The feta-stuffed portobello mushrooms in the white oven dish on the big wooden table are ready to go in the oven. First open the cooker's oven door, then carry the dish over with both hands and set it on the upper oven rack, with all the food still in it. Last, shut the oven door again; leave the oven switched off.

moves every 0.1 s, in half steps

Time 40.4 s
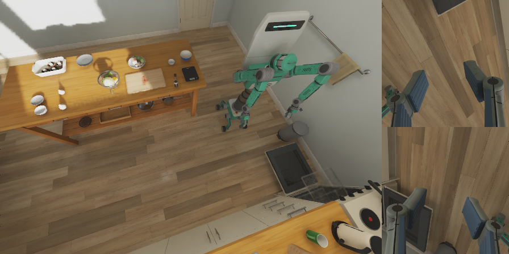C568 R659814393510589456479545587046e655686445 L792815414503589455507455411046e796686467

L500496502 B429492509
B431492509
B433492509
B437492509
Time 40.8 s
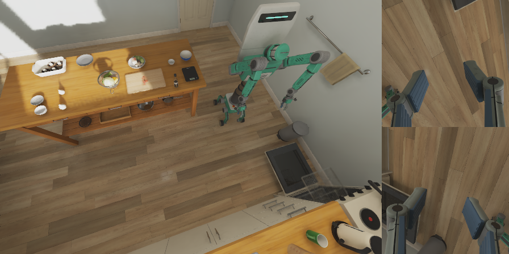C568 R654814420511589456477545586046e649686472 L787815445504589455510455411046e789686497

B440493509
B443494508
B447494507
B452494506
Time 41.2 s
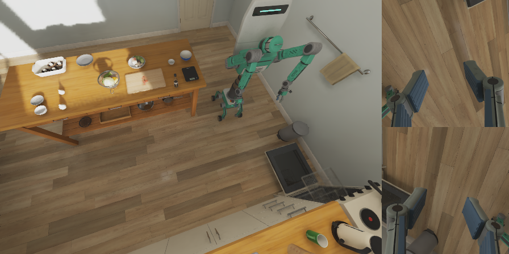C568 R650814443513589457475545586046e643686494 L782815471506589455512455412046e783686523

B457495506
B462496505
B467497505
B472497504
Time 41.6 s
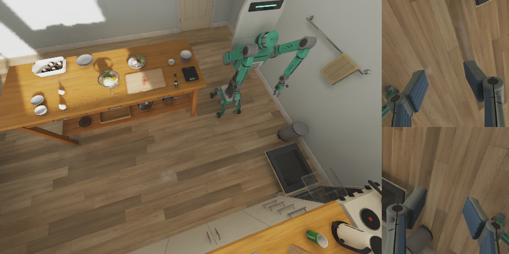C568 R646814458513589457473545585046e639686509 L778815488506589455513455412046e778686540

B478497503
B483498502
B489499501
hold
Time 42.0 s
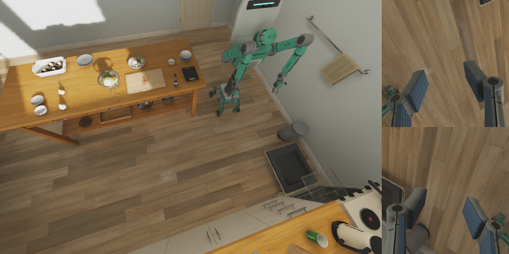C568 R645814465514589457473545585046e637686516 L776815496507589455514455412046e776686548

B498500500
B495500501
B489499501
B483499501
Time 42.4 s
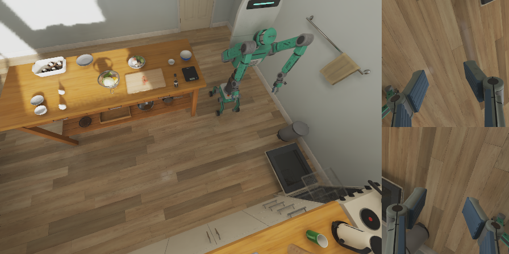C568 R645815467513589457473545585046e637686518 L776815498507589456514455412046e776686551

B478499500
B474500501
B469499501
B464499501
